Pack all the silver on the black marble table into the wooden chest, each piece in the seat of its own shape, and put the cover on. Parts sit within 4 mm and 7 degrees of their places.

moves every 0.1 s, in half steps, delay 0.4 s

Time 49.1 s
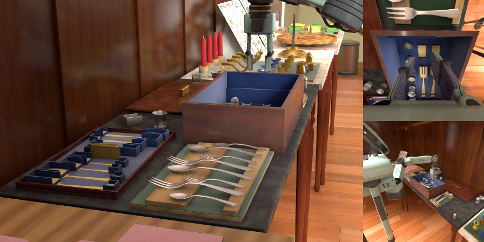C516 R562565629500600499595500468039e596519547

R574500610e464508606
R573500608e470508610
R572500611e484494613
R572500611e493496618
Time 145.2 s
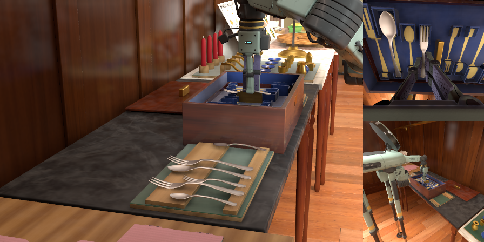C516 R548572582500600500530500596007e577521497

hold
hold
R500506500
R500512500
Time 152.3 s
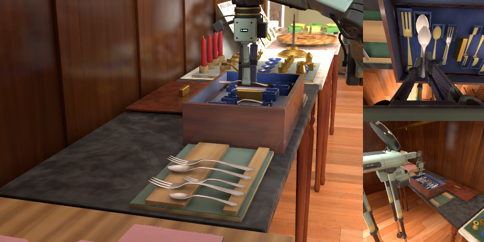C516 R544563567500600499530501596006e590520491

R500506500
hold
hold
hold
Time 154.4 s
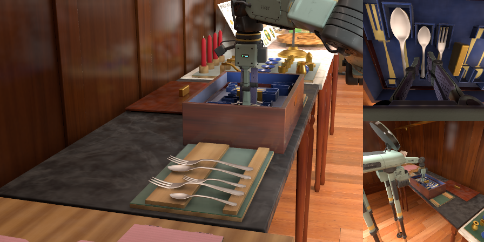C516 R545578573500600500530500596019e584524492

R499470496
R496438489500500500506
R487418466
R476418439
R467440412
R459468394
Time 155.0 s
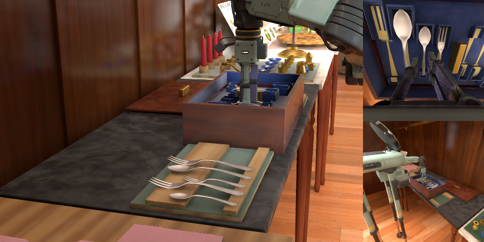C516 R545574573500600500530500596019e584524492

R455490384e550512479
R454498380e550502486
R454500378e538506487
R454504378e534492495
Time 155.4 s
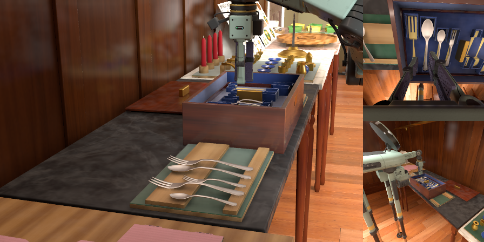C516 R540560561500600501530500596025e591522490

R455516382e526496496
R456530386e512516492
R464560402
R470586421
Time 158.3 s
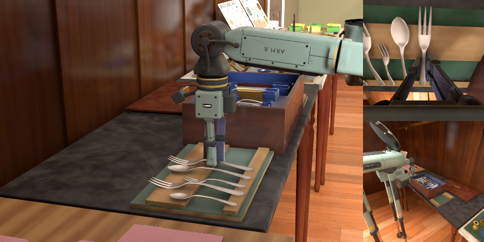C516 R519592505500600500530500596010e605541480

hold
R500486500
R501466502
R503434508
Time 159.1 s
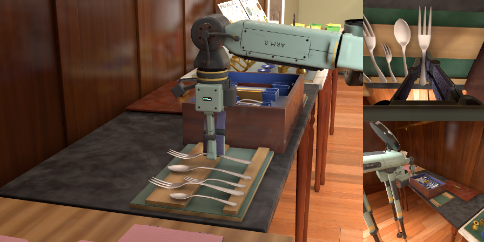C516 R519587505500600500529500596009e605540481

R539434599
R543458612
R546480620
R545510618
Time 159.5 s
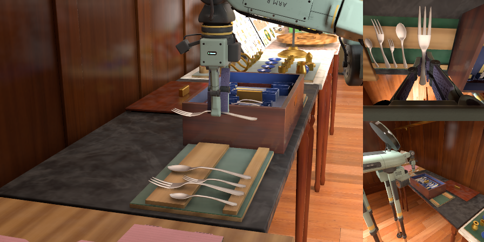C516 R522564514499600500529500596009e605528484

R541538606e472506503
R530564579e466532494
R516574541e473548488
R508556518e485538488
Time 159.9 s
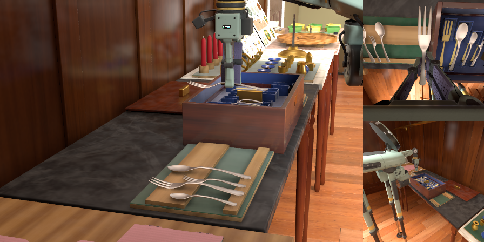C516 R531557535499600499530501596009e603519487

R504530507e494520494
R501512502
R500506500
R500502500
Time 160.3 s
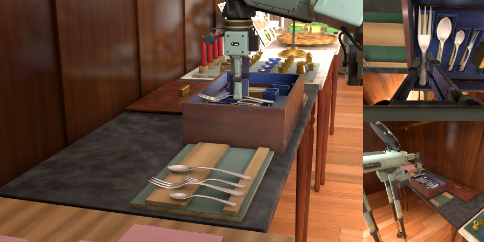C516 R537570552500600500530500596009e598524487

hold
hold
R500506500
R500512500
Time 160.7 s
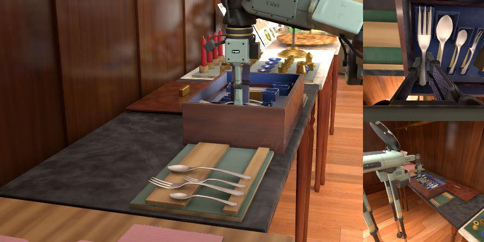C516 R538573553500600500530500596009e597527486

R500516500
R500518500
R500516500
R500514500
R500508500
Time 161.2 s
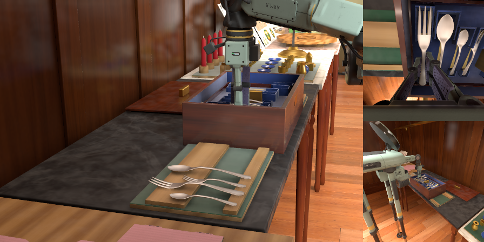C516 R538574553500600500530500596009e597527486

hold
hold
R499500498500500500510
hold
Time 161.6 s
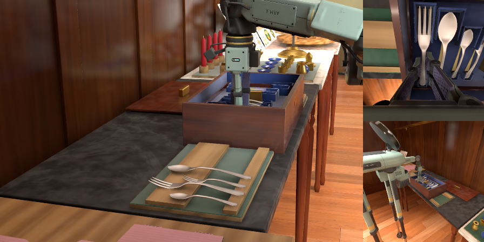C516 R538577553500600500530500596009e597529485

R500500500
hold
hold
hold
R500472500
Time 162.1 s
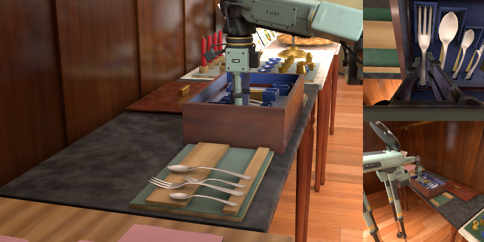C516 R537578552500600500530500596013e597529485

R499440498500500500506
R495412485
R489402466
R478422434
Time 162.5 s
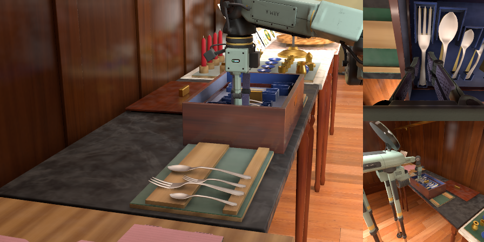C516 R538577553500600500530500596019e597529485

R467452406
R461478389e525506492
R462496384e531492498
R462504378e524498496
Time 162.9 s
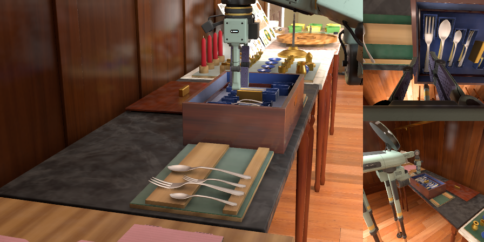C516 R536558547500600500530500595025e598522487

R461512380e508514493
R460532387e499526490
R466552397e507510496
R472578416e510514492
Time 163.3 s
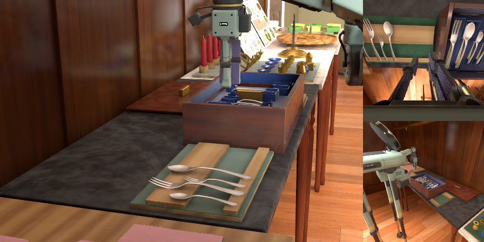C516 R528554524500600501530499596025e604522486

R479596435
R487598460
R493588479
R499558492
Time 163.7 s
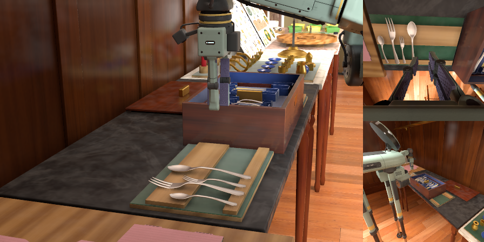C516 R520562501501600501529499596025e605525485

R501530497
R499510498
R500506500
hold
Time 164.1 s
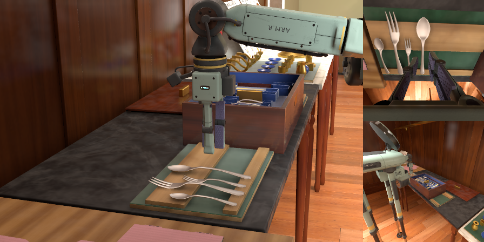C516 R517582493501600501530499596025e605534482

hold
hold
R500520500
R498536501
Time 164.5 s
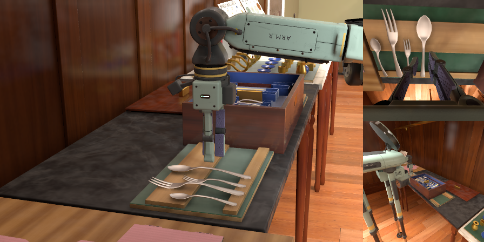C516 R517584493500600500530500596025e606536481

R498536501
R500524500
R502514499
hold
hold
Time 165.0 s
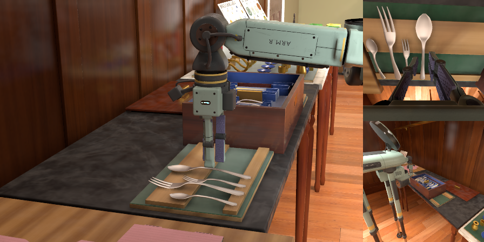C516 R517588493500600500530500596025e606538481

R500500500500500500475
hold
hold
hold
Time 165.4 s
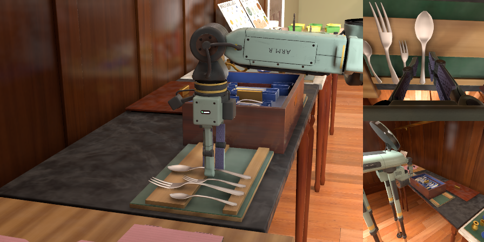C516 R517592493500600500530500596025e606539480

hold
hold
hold
hold
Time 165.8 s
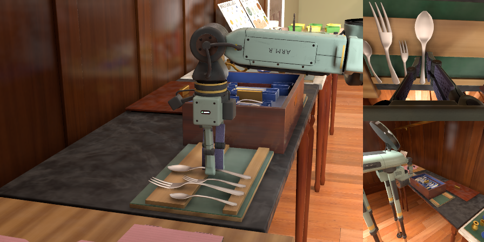C516 R517592493500600500530500596013e606539480

hold
hold
R500484500
R499466503
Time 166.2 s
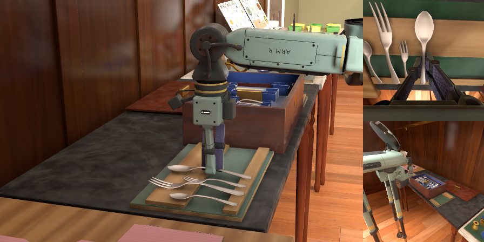C516 R517592493500600500530500596007e606539480

R501436510500506500500
R506416519500516500500
R514406544500532500500
R520412567500546500500
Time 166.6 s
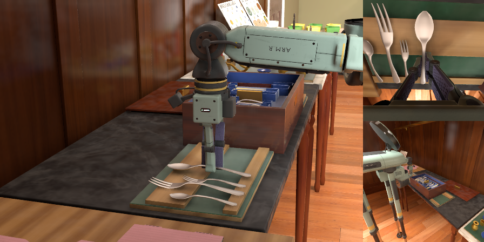C516 R517589493500600500529500596007e606539481

R525438582500558500500
R528462590499564498500
R529482594499566498500
R529494594502566499500e496482508
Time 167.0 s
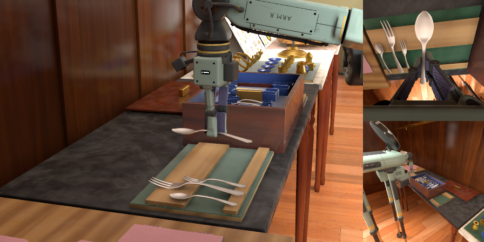C516 R519571500499600500546500589007e606531482

R529500594502568499500e492480509
R529500594501568497500e478498505
R529502594501566497500e466508505
R529502594502566499500
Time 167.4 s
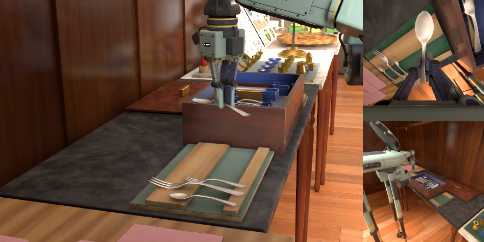C516 R525564519499600499581501559007e605528484

R529500594502566499500
R529500594502566499500
R527502594501566497500
R528502592501566497500
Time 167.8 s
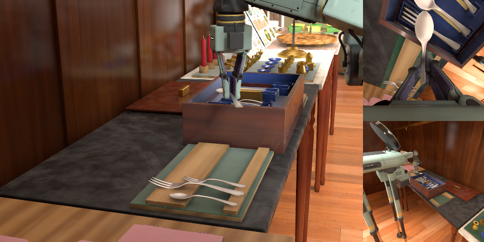C516 R531564537500600499598500518007e601525485

R529502594502566499500
R529500594502566499500
R529500596502566499500e425496546
R529500594502566499500e426494552
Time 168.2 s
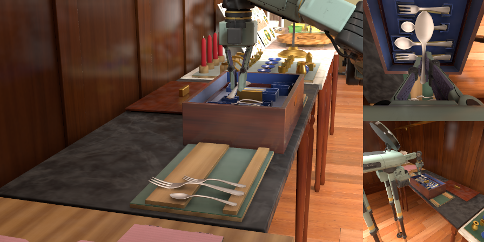C516 R538564560500600499593500463007e590527488

R529500594502566499500
R527500594502566499500
R526500592502564499500
R528500592502566499500
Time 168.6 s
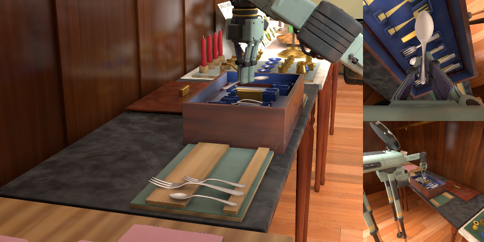C516 R543564577500600499569500427007e574527496

R528502592500566500500
R528506590500564500500
R523526575502552499500e454510572
R518544553502538499500
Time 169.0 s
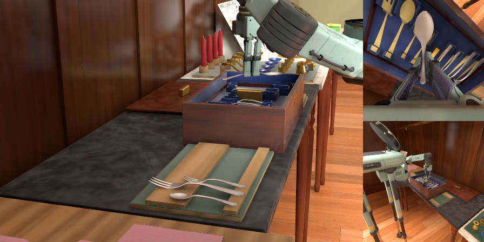C516 R550564600500600500520500402007e557527511

R509540528502520499500
R503524509502508499500
R500510500
R500504500
